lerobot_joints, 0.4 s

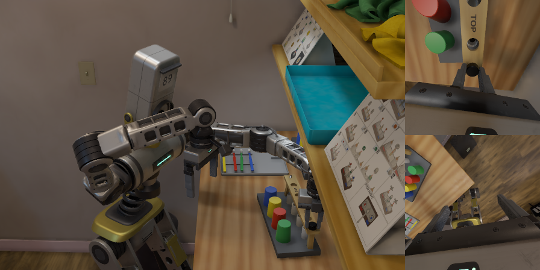R joints 153 33 -118 91 -40 101 -130, 367 -167 1230, 0 0 -100, 0 -100 0, 110. L joints 91 18 -86 49 -92 94 -36, 595 159 962, 0 -1 -100, 92 38 -1, 27. Torso joints 389. Base. Camera 935 -1092 1932, -47 76 -46, 85 52 -1
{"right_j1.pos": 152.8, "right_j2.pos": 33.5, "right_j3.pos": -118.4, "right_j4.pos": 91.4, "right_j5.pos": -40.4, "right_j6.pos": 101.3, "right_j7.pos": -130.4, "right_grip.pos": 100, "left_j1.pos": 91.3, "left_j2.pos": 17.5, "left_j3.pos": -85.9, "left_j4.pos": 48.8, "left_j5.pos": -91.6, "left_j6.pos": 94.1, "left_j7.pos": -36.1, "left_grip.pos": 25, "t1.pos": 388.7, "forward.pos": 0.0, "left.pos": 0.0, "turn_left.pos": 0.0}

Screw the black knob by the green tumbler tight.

{"right_j1.pos": 152.8, "right_j2.pos": 33.4, "right_j3.pos": -118.4, "right_j4.pos": 91.4, "right_j5.pos": -40.4, "right_j6.pos": 101.3, "right_j7.pos": -130.4, "right_grip.pos": 100, "left_j1.pos": 91.2, "left_j2.pos": 17.5, "left_j3.pos": -86.0, "left_j4.pos": 48.8, "left_j5.pos": -91.6, "left_j6.pos": 94.1, "left_j7.pos": -38.6, "left_grip.pos": 19, "t1.pos": 388.6, "forward.pos": 0.0, "left.pos": 0.0, "turn_left.pos": 0.0}
